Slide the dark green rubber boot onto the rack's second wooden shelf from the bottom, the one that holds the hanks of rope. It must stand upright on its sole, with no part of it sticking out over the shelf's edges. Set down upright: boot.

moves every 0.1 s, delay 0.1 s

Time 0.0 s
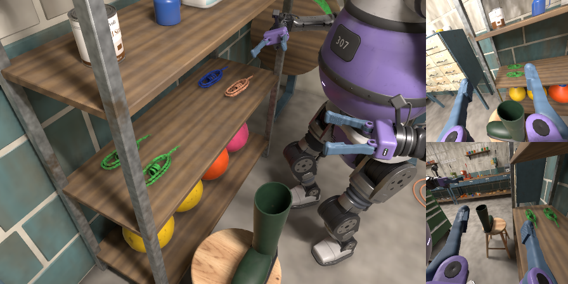C542 R549624505461507408417541538100e649621573 L561609378404507528529503596100e683627398

hold
Le507494490
Le516483475
Le519476467
Le517474466
Le514473468
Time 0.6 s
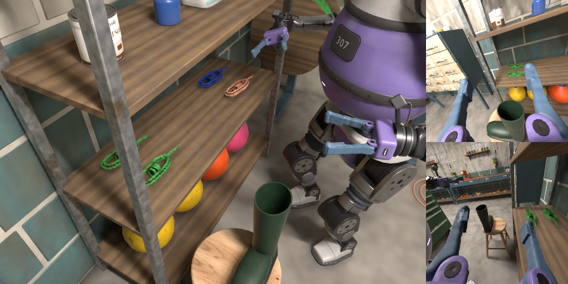C542 R549624505461507408417541538100e649621573 L561609378404507529529503596100e688620389

Le511473470
Le508475472
Le505477475
Le503478478
Le501481481
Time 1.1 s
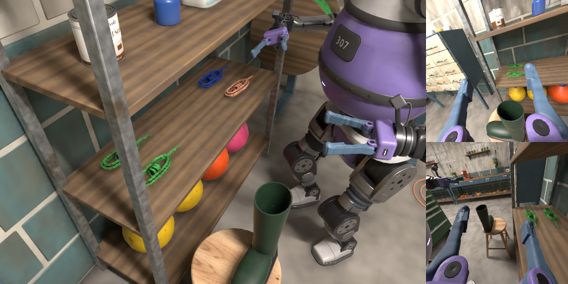C542 R549624505461507408417541538100e649621573 L561609378404507528529503596100e694606372

L499499501500498500500e500485485
L497498502501496499500e499487488
L494497503502493498500
L492496504503489498500
L490495506503487498500
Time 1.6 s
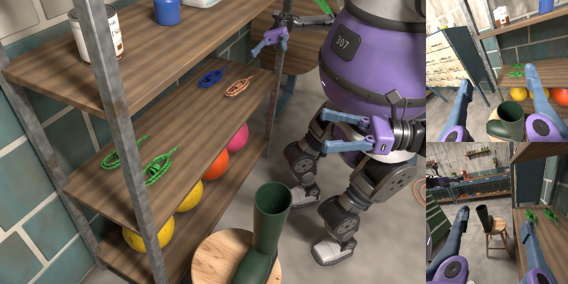C542 R549624505461507408417541538100e649620573 L559608379402509520520500598100e693596362

L488495508503485497500
L487497508503483496500
L489499504502482496500e463506483
L490502503502482495500e473535503
L489505506502483495500e474552516
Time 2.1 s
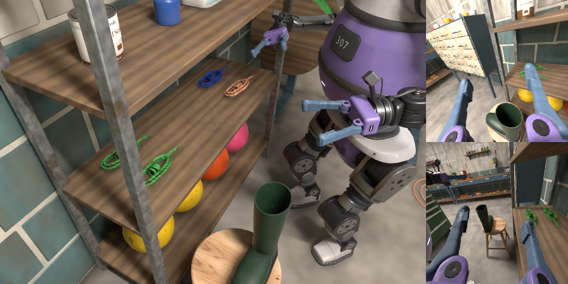C542 R549625505461507408417541538100e649621573 L553607383402514490489495599100e675585344

L488507509502484495500
L488510510501484495500
L489513509500484496500
L490516509500484496500
L491520509499484497500
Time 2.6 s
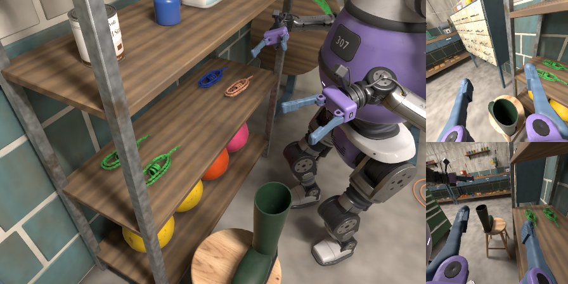C542 R549624505461507408417541538100e649621573 L547612388411523461459495591100e659615360

L492524509498483498500
L495530509497483499500
L497535508496484500500
L501538507495484502500
L504541507494485503500e490510525
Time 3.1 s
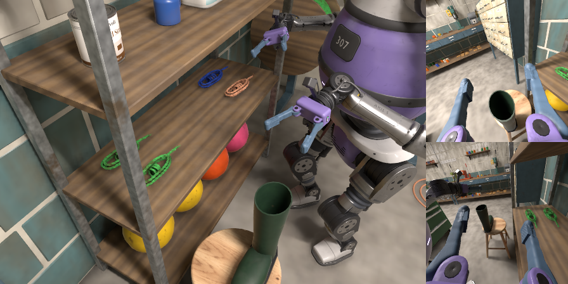C542 R549624505461507408417541538100e649621573 L544629393428522434432501573100e648632383

L507543507493486505500e490507519
L509543505492487506500e490506519
L510541504492489506500e486503512
L510535502492490506500e482501507
L509527501494492505500e484500505
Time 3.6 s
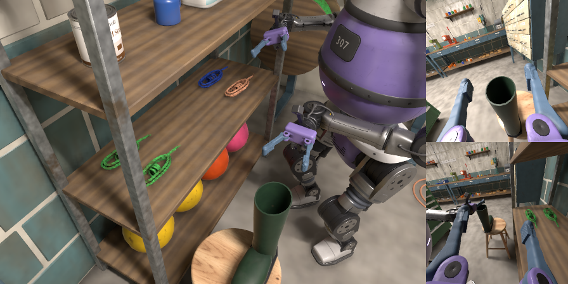C542 R549624505461507408417541538100e649621573 L548652396446504416416502554100e642636395

L507519501496495504500e489500505
L504511500
L501504499500499500500
hold
L500500500
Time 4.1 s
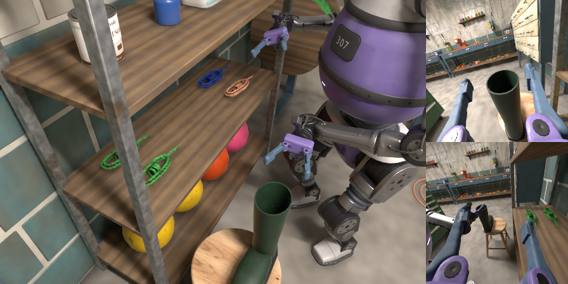C542 R549624505461507408417541538100e649621573 L551659396452496412412500548100e637636397

hold
R500501500 L500502500
R500505500e500506500 L500506500e500506500
R500511500e500512500 L500510500e500512499
R500515500e500516501 L500514500e500516499
R500519500e500518500 L500519500e500519500
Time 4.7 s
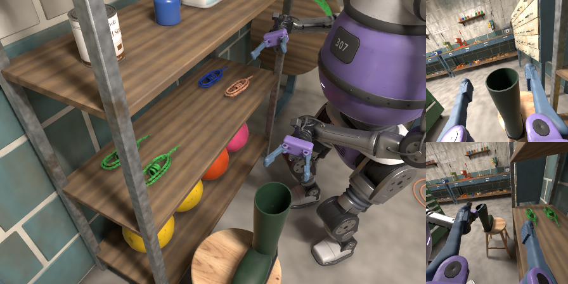C542 R549627505461507408417541538100e649623573 L551661396452497412412500548100e637639397

R500523500e500521499 L500524500e500520501
R500526500e500521498 L500526500e499521502
R500523500e500520499 L500523500e500520501
R500519500e500520500 L500519500e500520500
R500519500e500520501 L500519500e500520500
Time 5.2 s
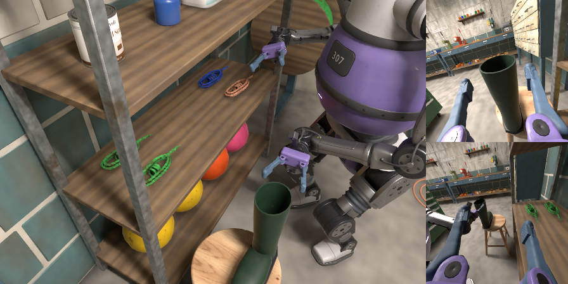C542 R549640505461507408417541538100e649634572 L551674396452497412412500548100e637650398

R500521500e500520500 L500521500e500520500
R500520500e500520500 L500519500e500520500
R500519500e500520500 L500519500e500520500
R500519500e500520501 L500519500e500520500
R500520500e500520501 L500520500e500520500
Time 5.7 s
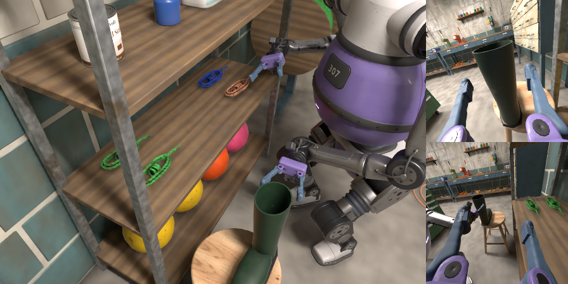C542 R549651505461507408417541538100e649646572 L551685396452497412412500548100e637661398

R500520500e500520500 L500521500e500520500
R500519500e500520500 L500519500e500520500
R500519500e500520500 L500519500e500520500
R500521500e500520500 L500521500e500520500
R500520500e500520500 L500520500e500520500
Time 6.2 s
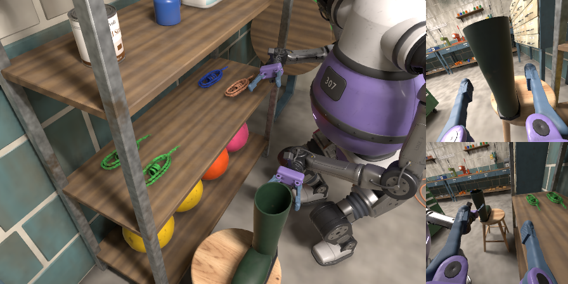C542 R549662505461507408417541538100e649657572 L551696396452497412412500548100e637673398

R500519500e500520500 L500519500e500520500
R500519500e500520501 L500519500e500520500
R500520500e500520501 L500520500e500520500
R500520500e500520500 L500520500e500520500
R500517500e500520501 L500517500e500520499
